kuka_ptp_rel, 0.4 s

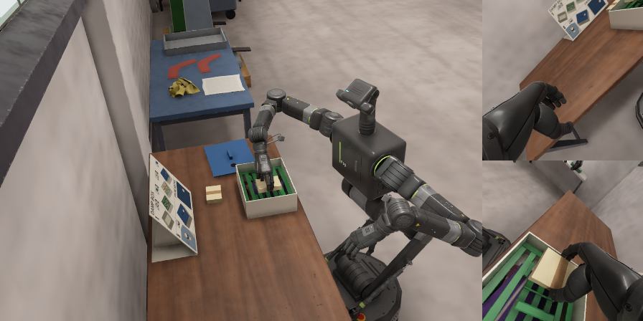R joints 107 70 -103 122 112 -54 -31, 372 -198 139, 0 0 -100, 25 97 0, 69, tips 15 6 125, 24 89 126, 6 89 125, -10 42 56, -22 42 51. L joints 137 108 -105 129 98 -81 -1, 309 388 214, 0 0 -100, -90 44 0, 40, tips 15 -19 125, 21 -74 125, 4 -75 125, -12 -75 121, -28 -76 109. Torso joints 266. Base. Camera 1015 1189 1356, -29 -76 -58, -91 40 -7

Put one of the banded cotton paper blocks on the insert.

R: PTP_REL {A1 -5.44, A2 -0.22, A3 -1.90, A4 -0.26, A5 -4.12, A6 4.93, A7 -1.65}
R: GRIP(54.0)
L: GRIP(40.5)
